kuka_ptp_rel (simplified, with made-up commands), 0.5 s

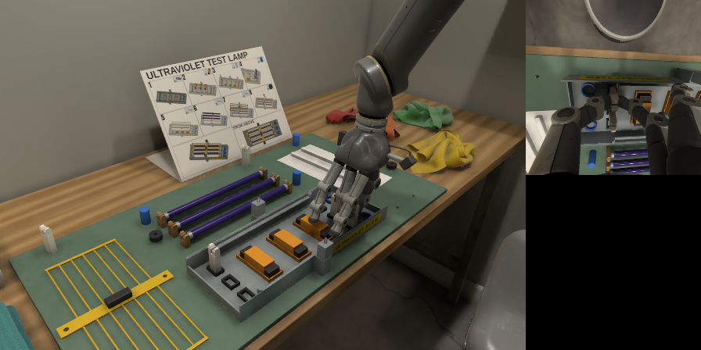R joints 42 28 10 122 -9 39 -123, 440 -218 68, 1 10 -100, 18 98 10, 5, tips 0 -14 175, 30 104 173, 0 14 177, -30 95 176. Torso joints 800. Base. Camera 170 484 565, 51 -70 -50, -81 -59 1

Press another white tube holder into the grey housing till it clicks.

GRIP(13.7)
SET_thumb({thumb_x 0.0, thumb_y -18.4, thumb_z 6.8})
SET_index({index_x 0.0, index_y -4.0, index_z 1.8})
SET_middle({middle_x 0.0, middle_y 25.9, middle_z 11.4})
SET_ring({ring_x 0.0, ring_y 1.4, ring_z -0.9})
